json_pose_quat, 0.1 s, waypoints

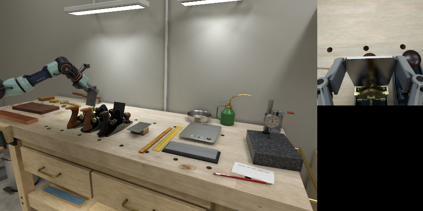R 452 -179 175, 74 -1 -67, -1 -100 0, 72. Base. Camera -392 -1028 391, 87 42 -26, 44 -90 1
{"arm": {"position": [0.452, -0.179, 0.175], "rotation": [0.003, 0.914, -0.003, 0.405], "gripper": 0.072}, "base": [0.000, 0.000, 0.000]}

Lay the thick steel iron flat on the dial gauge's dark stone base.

{"arm": {"position": [0.454, -0.179, 0.182], "rotation": [0.000, 0.917, 0.001, 0.399], "gripper": 0.060}}
